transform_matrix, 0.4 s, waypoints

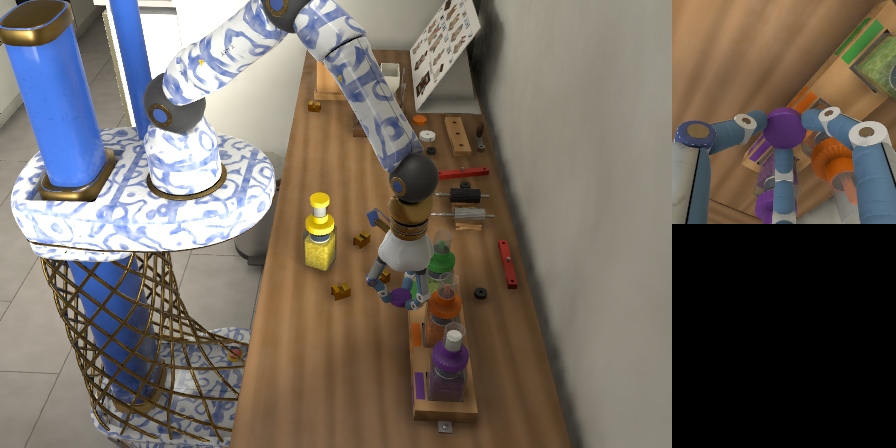R 494 -242 133, 0 0 -100, 99 16 0, 33, tips 0 -25 146, 22 13 147, -20 11 146. Base. Camera 422 -1044 943, -4 77 -63, 100 7 1
matrix: -0.162 0.987 0.004 0.494 0.987 0.162 0.002 -0.242 0.002 0.004 -1.000 0.133; gripper: 0.033; thumb: 0.000 -0.025 0.146; index: 0.022 0.013 0.147; middle: -0.020 0.011 0.146
base: 0.000 0.000 0.000

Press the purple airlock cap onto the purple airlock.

matrix: -0.368 0.930 0.001 0.532 0.930 0.368 0.003 -0.296 0.002 0.002 -1.000 0.203; gripper: 0.018; thumb: 0.000 -0.014 0.142; index: 0.008 0.003 0.140; middle: -0.008 0.004 0.141
